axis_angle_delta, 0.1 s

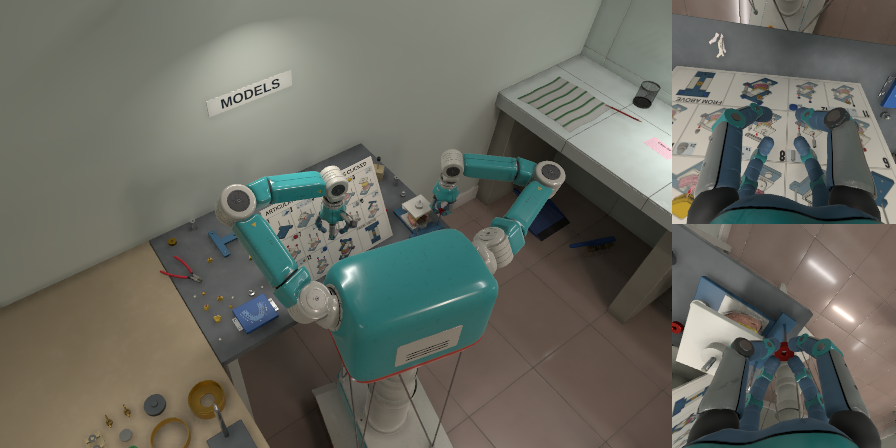R 352 -303 97, 0 0 -100, -100 -2 0, 17, tips 0 -15 123, 16 0 123, 0 15 123, -15 0 123. L 332 102 177, 0 0 -100, -91 41 0, 38, tips 0 26 123, 26 0 123, 0 -26 123, -26 0 123. Base. Camera -661 489 1474, 60 -24 -77, -35 -94 2

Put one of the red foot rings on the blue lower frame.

right position: 0.0 0.0 -0.9; gripper: 0.2; thumb: 0.0 0.4 -0.2; index: -0.9 0.3 -0.4; middle: -0.1 -1.0 -0.4; ring: 0.9 0.3 -0.4
left position: 0.0 0.0 0.0; gripper: 3.9; thumb: 0.0 0.0 0.0; index: 0.1 0.0 0.0; ring: 0.0 0.0 0.0
base: 0.0 0.0 0.0
